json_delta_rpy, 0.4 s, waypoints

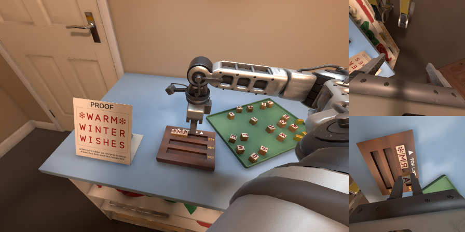R 361 -329 75, 0 0 -100, 68 -73 0, 21. L 283 189 277, 0 0 -100, 0 100 0, 110. Base. Head -37 43. Camera 106 -50 474, 58 -44 -68, -61 -79 0

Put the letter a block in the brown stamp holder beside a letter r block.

{"right": {"position": {"x": 1.4, "y": 3.7, "z": -3.2}, "rotation": {"roll": 0.2, "pitch": -0.2, "yaw": -1.7}, "grip": 0.11}, "left": {"position": {"x": -0.2, "y": -0.1, "z": 0.1}}}
